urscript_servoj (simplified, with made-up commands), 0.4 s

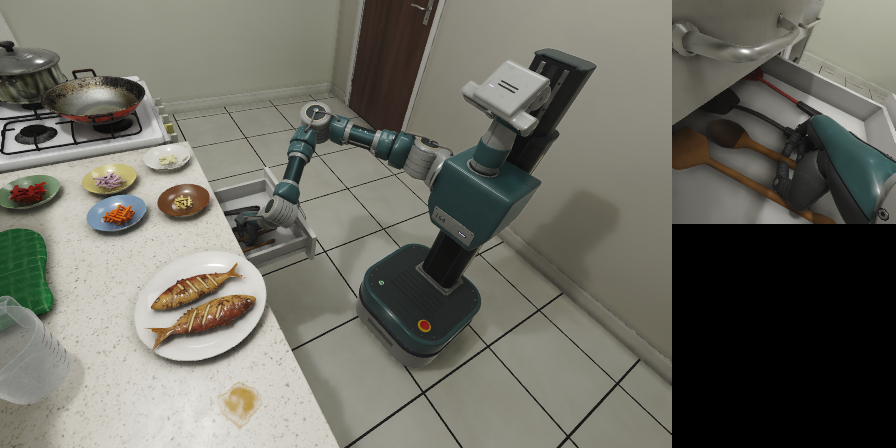R joints 98 62 -116 103 -128 89 -32, 546 -387 -1, 31 -2 -95, -7 -100 0, 1, tips 18 35 106, 19 56 108, 6 45 63, -10 43 55, -22 42 50. Torso joints 266. Camera 809 250 783, -51 -49 -71, -77 62 12
servoj([1.7033, 1.0793, -2.0263, 1.8001, -2.2405, 1.5494, -0.5613])
rq_move(252)
set_thumb([0.018, 0.035, 0.106])
set_index([0.019, 0.056, 0.108])
set_middle([0.006, 0.045, 0.063])
set_ring([-0.010, 0.043, 0.055])
set_little([-0.022, 0.042, 0.050])
set_torso([0.266])

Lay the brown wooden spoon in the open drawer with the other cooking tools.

servoj([1.7044, 1.0798, -2.0259, 1.8003, -2.2381, 1.5511, -0.5641])
rq_move(245)
set_thumb([0.018, 0.032, 0.106])
set_index([0.019, 0.059, 0.108])
set_little([-0.021, 0.042, 0.051])
